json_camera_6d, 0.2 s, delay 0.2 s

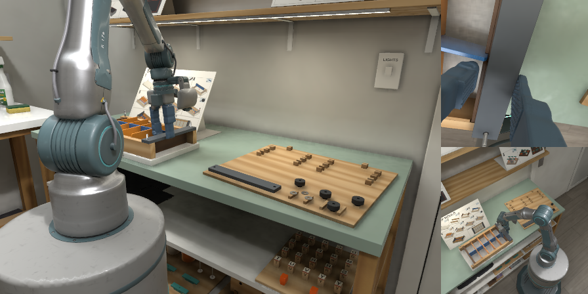R -171 -41 1033, 8 97 23, 81 7 -59, 44. Base. Camera 359, 1 -95 -30
{"arm": {"position": [-0.171, -0.041, 1.033], "rotation": [0.587, -0.232, 0.775, 0.805, 0.074, -0.588], "gripper": 0.044}, "base": [0.000, 0.000, 0.000]}

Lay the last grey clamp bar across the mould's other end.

{"arm": {"position": [-0.163, -0.067, 1.017], "rotation": [0.625, -0.223, 0.748, 0.777, 0.084, -0.624], "gripper": 0.044}, "base": [0.000, 0.000, 0.000]}
